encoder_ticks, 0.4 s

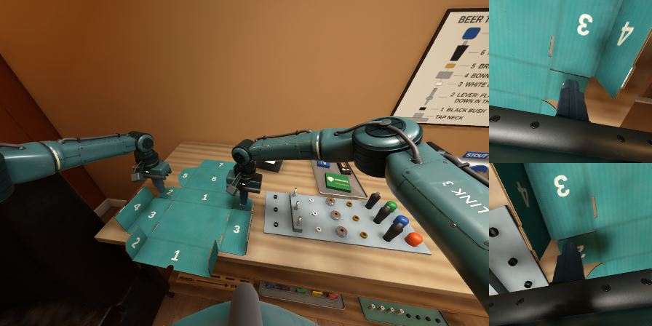R joints 96 5 -116 71 106 -67 73, 510 3 53, 0 2 -100, 20 98 2, 0. L joints 93 42 -113 67 102 -72 12, 568 326 56, 1 -1 -100, 18 98 -1, 0. Torso joints 370. Base. Camera 117 0 513, 81 0 -59, 0 -100 0
3140,2104,725,2853,3249,1284,2876,0,3110,2522,764,2805,3204,1234,2187,0,370,0,0,2048

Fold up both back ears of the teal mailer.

3121,2174,692,2869,3226,1322,2827,0,3032,2455,796,2563,3237,1233,2019,0,370,0,0,2048
